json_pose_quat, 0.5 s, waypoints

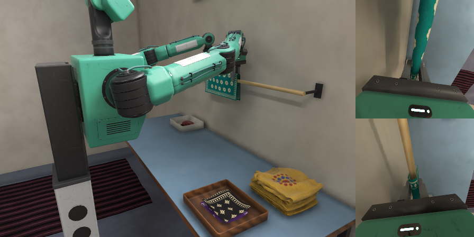R 743 86 440, 7 0 -100, -100 1 -7, 20. L 746 325 439, 8 0 -100, -100 1 -8, 20. Base. Camera -109 -902 637, 43 85 -31, 89 -46 -3
{"right": {"position": [0.743, 0.086, 0.440], "rotation": [0.025, -0.704, 0.709, -0.027], "gripper": 0.020}, "left": {"position": [0.746, 0.325, 0.439], "rotation": [0.029, -0.703, 0.710, -0.030], "gripper": 0.020}, "base": [0.000, 0.000, 0.000]}

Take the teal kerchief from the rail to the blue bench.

{"right": {"position": [0.742, 0.085, 0.448], "rotation": [0.027, -0.704, 0.709, -0.031], "gripper": 0.015}, "left": {"position": [0.746, 0.324, 0.447], "rotation": [0.029, -0.704, 0.709, -0.031], "gripper": 0.016}}
